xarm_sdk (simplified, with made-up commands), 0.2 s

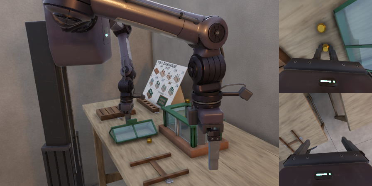R 427 -439 1073, 0 0 -100, 4 -100 0, 110. L 155 303 859, 0 0 -100, -11 -99 0, 24. Base. Camera 308 -1023 1391, -6 96 -27, 100 4 -7
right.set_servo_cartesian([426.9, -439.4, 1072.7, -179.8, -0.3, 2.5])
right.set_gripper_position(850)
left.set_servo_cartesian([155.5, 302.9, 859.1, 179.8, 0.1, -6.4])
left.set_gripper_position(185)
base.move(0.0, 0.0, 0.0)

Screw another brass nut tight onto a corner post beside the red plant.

right.set_servo_cartesian([426.8, -439.3, 1072.8, -179.9, -0.3, 2.5])
left.set_servo_cartesian([157.9, 301.0, 868.8, 179.7, -0.4, -4.9])
left.set_gripper_position(3)
base.move(0.1, -0.1, 0.0)
